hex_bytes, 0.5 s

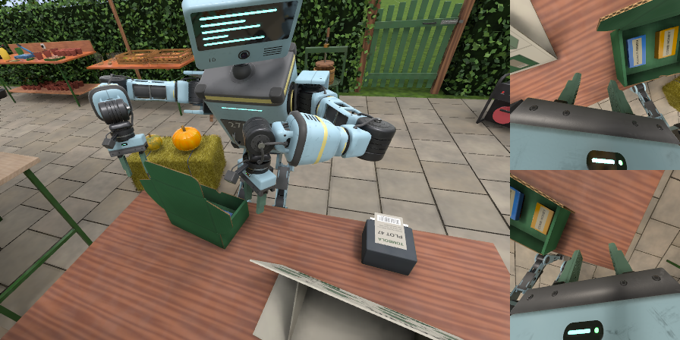R -452 474 645, 6 98 -21, -97 1 -22, 50. L -44 478 463, -14 99 -5, -55 -4 83, 50. Base. Camera 657, -5 62 79, 100 9 0

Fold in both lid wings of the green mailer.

85085E80880780B77E8C09655027B7791905BB08AF800800800
